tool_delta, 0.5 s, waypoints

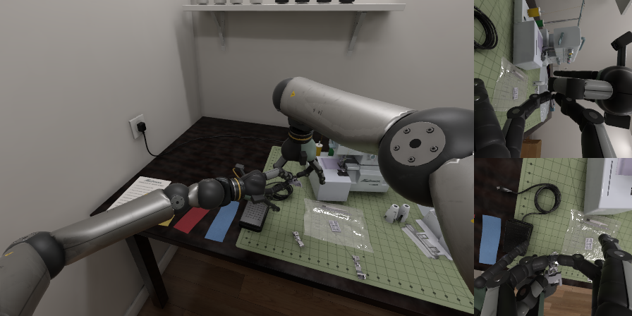R 174 418 534, 7 99 14, 100 -7 2, 11, tips 0 -16 129, 23 79 145, 0 13 132, -23 77 145. L 144 410 507, 92 12 38, 17 -98 -10, 4, tips 0 12 145, 23 -102 129, 0 -11 147, -23 -103 129. Camera 594, 0 55 84, 100 0 0

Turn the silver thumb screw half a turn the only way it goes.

R500500500500500500489t500511493i500500500m500480486r500501500 L500500500500500500496t500496498i500507506m500509496r500509508
